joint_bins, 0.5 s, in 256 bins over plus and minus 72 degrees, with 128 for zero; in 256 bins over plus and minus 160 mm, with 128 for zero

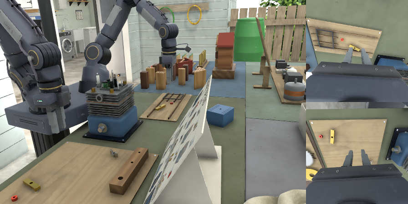R joints 13 6 -5 125 -26 46 -14, 319 -326 138, -1 1 -100, -22 97 1, 25. L joints 13 25 16 104 -32 57 -147, 446 242 154, 0 0 -100, 22 -98 0, 26. Torso joints 524. Base. Camera 926 -806 462, -45 82 -34, 88 47 -5

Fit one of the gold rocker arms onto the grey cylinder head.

150 148 116 111 138 113 119 59 128 128 128 128 128 128 128 60 128 128 128 128
